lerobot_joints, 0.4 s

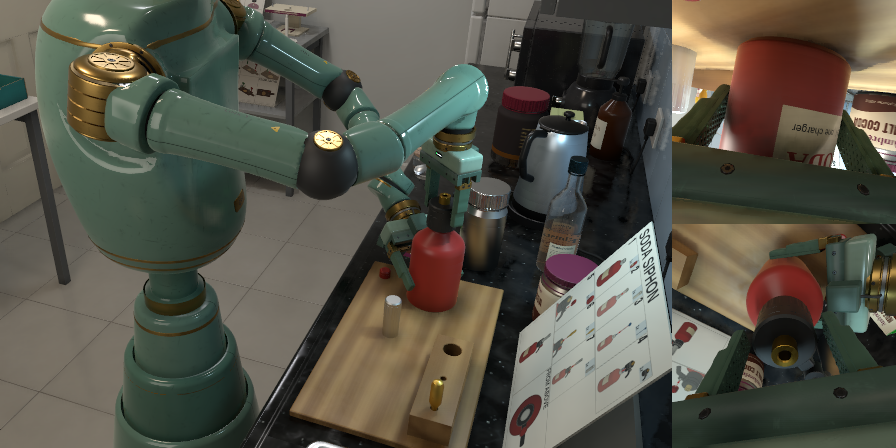R joints 81 10 -73 71 -150 124 160, 523 -45 203, 0 0 -100, -57 82 0, 68. L joints 61 24 -94 84 -158 13 -144, 521 -42 59, 47 -74 -47, 85 53 0, 92. Torso joints 446. Base. Camera 465 -1059 740, -11 86 -50, 99 15 4
{"right_j1.pos": 80.9, "right_j2.pos": 10.5, "right_j3.pos": -73.0, "right_j4.pos": 71.4, "right_j5.pos": -149.6, "right_j6.pos": 123.9, "right_j7.pos": 159.7, "right_grip.pos": 62, "left_j1.pos": 60.5, "left_j2.pos": 24.4, "left_j3.pos": -93.9, "left_j4.pos": 83.6, "left_j5.pos": -158.4, "left_j6.pos": 13.1, "left_j7.pos": -144.1, "left_grip.pos": 84, "t1.pos": 446.3, "forward.pos": 0.0, "left.pos": 0.0, "turn_left.pos": 0.0}

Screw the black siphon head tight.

{"right_j1.pos": 86.2, "right_j2.pos": 11.1, "right_j3.pos": -76.5, "right_j4.pos": 71.5, "right_j5.pos": -143.0, "right_j6.pos": 123.1, "right_j7.pos": 138.7, "right_grip.pos": 62, "left_j1.pos": 60.5, "left_j2.pos": 24.5, "left_j3.pos": -93.8, "left_j4.pos": 83.8, "left_j5.pos": -158.6, "left_j6.pos": 13.2, "left_j7.pos": -144.2, "left_grip.pos": 74, "t1.pos": 446.4, "forward.pos": 0.1, "left.pos": 0.1, "turn_left.pos": 0.0}
